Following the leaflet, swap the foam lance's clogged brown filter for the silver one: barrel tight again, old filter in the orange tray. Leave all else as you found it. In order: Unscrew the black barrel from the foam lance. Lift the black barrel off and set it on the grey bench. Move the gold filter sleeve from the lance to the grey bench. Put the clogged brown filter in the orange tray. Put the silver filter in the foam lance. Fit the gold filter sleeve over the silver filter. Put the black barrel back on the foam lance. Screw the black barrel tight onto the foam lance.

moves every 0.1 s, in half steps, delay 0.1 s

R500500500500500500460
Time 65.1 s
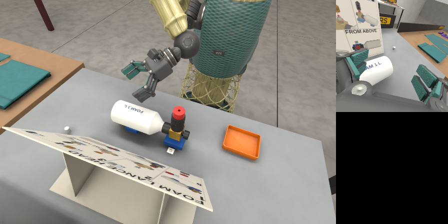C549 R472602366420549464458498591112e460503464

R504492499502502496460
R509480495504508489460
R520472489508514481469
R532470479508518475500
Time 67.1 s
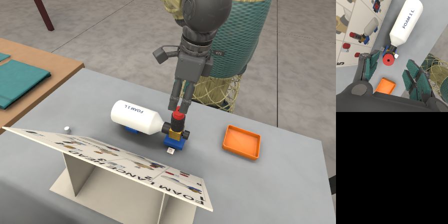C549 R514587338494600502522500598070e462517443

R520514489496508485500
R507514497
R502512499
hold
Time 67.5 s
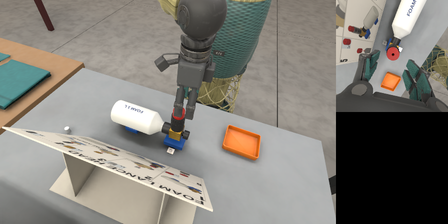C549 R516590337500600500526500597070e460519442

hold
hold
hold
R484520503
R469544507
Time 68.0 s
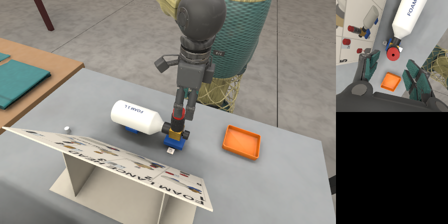C549 R516590337500600500525500597070e459520442

R474570506
R490582500
R503572497
R502550499
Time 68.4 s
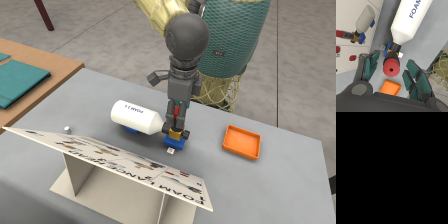C549 R512606337500600500525500597070e455525440

R500526503
R501508502
hold
R502498499500500500460
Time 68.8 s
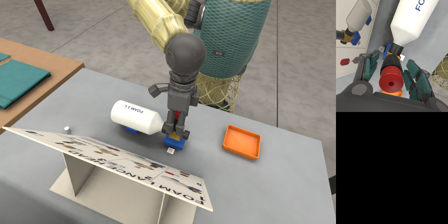C549 R512611337500600500525500597070e455526440

R500500500500500500460
R500500500500500500460
hold
hold
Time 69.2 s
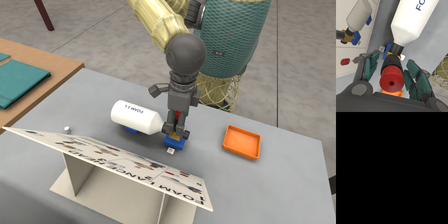C549 R512611337500600500525500597069e455526440

hold
R501500502500500500460
R501500502500500500490
R501500502500500500490
R501500502500500500490
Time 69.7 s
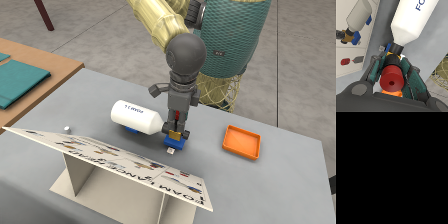C549 R512611337500600500526500597038e455526440

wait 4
R500500500500472500500
R501500502500440500500
R501498502500416500500
R501498502500400500500
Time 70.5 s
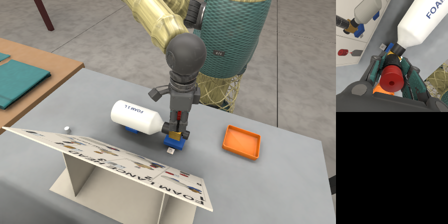C549 R512611337500600500489500599038e452530439

R501498502500396500500
R501498502500398500500e475540492
R501498502498396501500
R501498502498396501500
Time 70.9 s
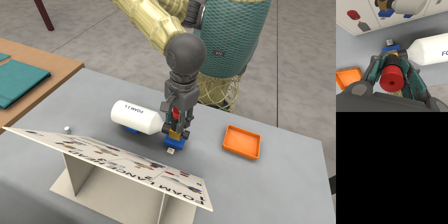C549 R512610337500600500416500555038e447538437

R501496502498396501500
R501496502498396501500
R501496502498396501500
R501496502498398501500e487532493
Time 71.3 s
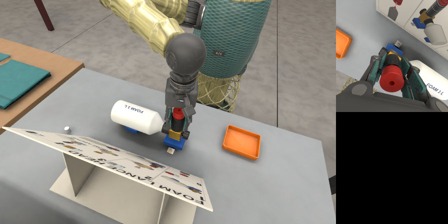C549 R512610337500600501401500490038e444545436

R501496502498398501500
R501496502498396501500
R501494502498396501500
R501494502498398501500
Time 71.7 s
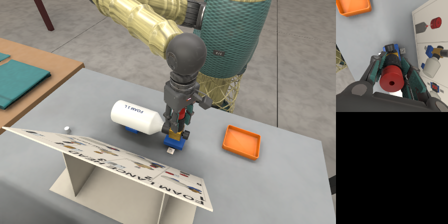C549 R512610337500600501436501423038e442551434

R501494502498396501500
R501494502498396501500e491528495
R501494502497396500500
R501494502499398498500
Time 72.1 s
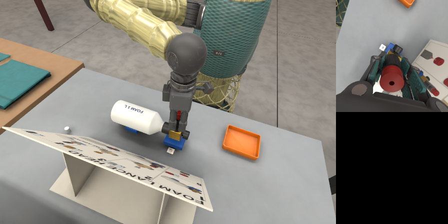C549 R512610337500600501508501400038e440557433

R501494502499398498500
R501492502499396498500
R501492502499396498500
R501492502499398498500
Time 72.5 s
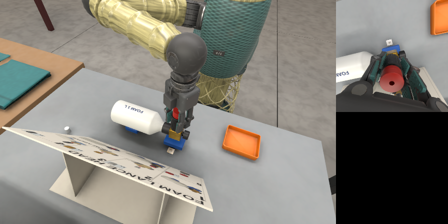C549 R512610337500600500576501435038e439561432

R501492502499398498500e495524494
R501492502499398498500e495526494
R501492502499410498500
R501492502500428500500
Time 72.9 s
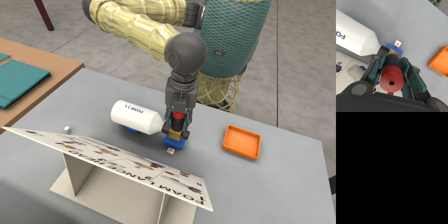C549 R512610337500600500600500502038e438566431

R501492502500458500500
hold
hold
hold
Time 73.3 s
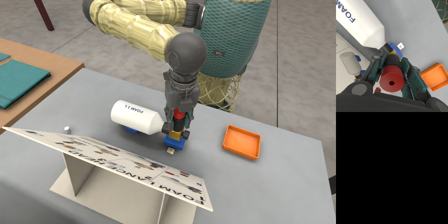C549 R512610337500600500598500520038e438566431

R501492502500500500518
hold
hold
hold
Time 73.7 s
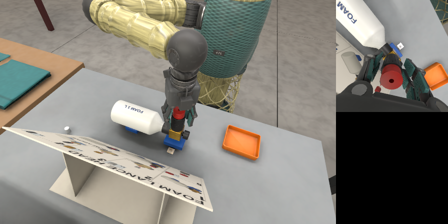C549 R512609338500600500598500520057e438566431

R502502499500516500500
R500500500500546500500
R501500502500576500500
R500500500499594498500
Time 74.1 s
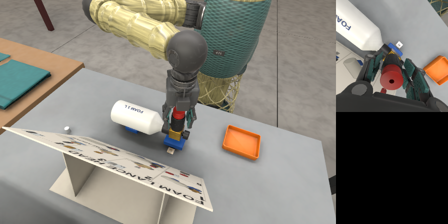C549 R512609338500600500598500480056e439564431

R500500500499602498500e501486504
R500500500500604500500
R502500499500606500500
R503498500500606500500
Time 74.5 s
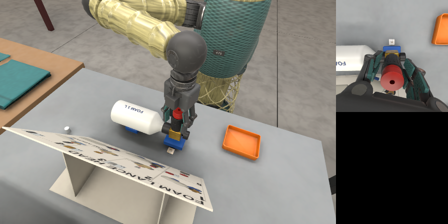C549 R512609337500600500563500422056e439560432

R501498502500606500500
R500500500500604500500e504484505
R500500500499604498500
R500500500499606498500
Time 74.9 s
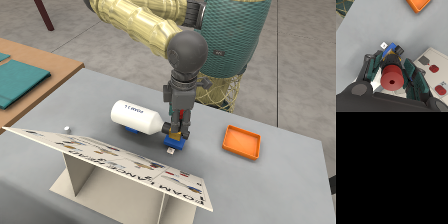C549 R512610337500600500489500401056e440555433

R501498502500606500500
R501500502502606499500
R502500499499604498500
R500500500500604500500
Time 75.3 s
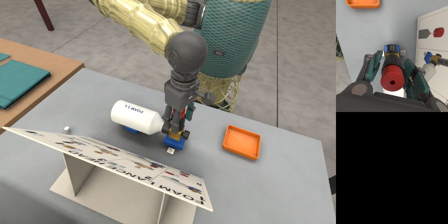C549 R512610337500600500421500438056e442549435

R500498500500604500500e509476505
R500500500500604500500
R500500500500604500500
R501498502500606500500
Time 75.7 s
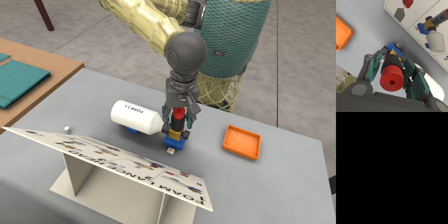C549 R512610337500600500401500512057e445543436

R503500500500606500500
R502500499500604500500e513472507
R500500500500604500500
R500500500500606500500
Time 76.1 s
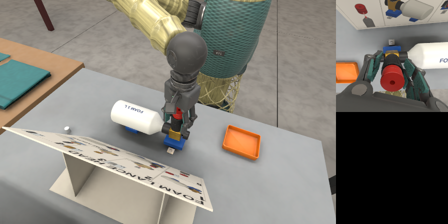C549 R512610337500600501447500585056e448536438

R501498502500608500500
R501498502500610500500
R500500500500610500500
R500500500498602501500e526466507
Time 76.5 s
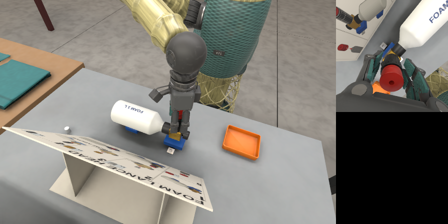C549 R512610337500600500526500597056e454527439

R502500499498588501500
R500498500500562500500
R500498500500528500500
hold
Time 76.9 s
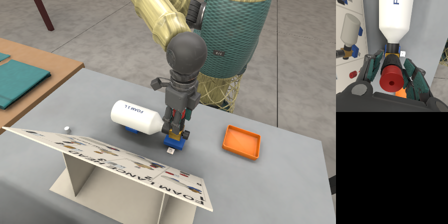C549 R512610337500600500559500581056e458522440

hold
R500500500500500500460
R500500500500500500460
R500500500500500500460
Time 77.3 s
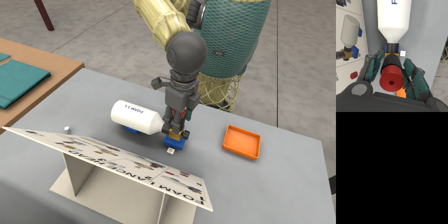C549 R512610337500600500559500581039e458522440

R500500500500500500460
hold
hold
R500500500500482500500
R500500500500452500500
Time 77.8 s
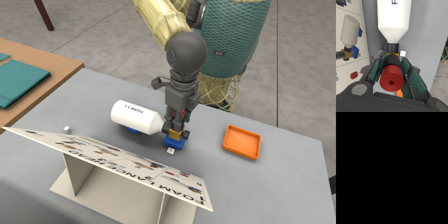C549 R512610337500600500555500583039e457523440

R500500500500424500500
R501500502500404500500
R501500502500394500500
R500498500500390500500
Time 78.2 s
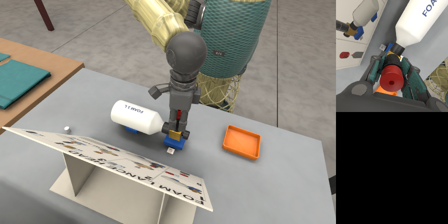C549 R512610337500600500492500600039e452530439

R501498502501390502500
R501498502501392502500
R501498502500394500500e477540490
R501498502500394500500
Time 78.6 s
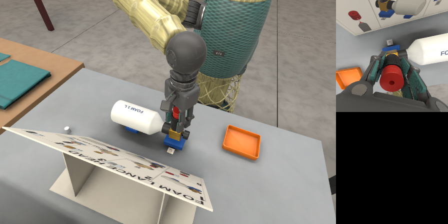C549 R512610337500600500422500562039e447538437

R501498502501394502500
R501498502500396500500
R501496502498396501500
R501496502498394501500
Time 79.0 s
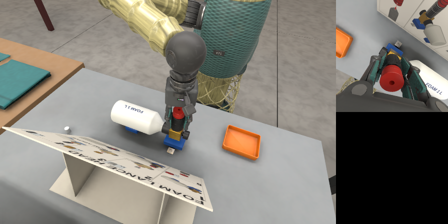C549 R512610337501600500401501488039e444545436

R501496502498394501500e490532490
R501496502498396501500
R501496502498394501500
R501496502498394501500
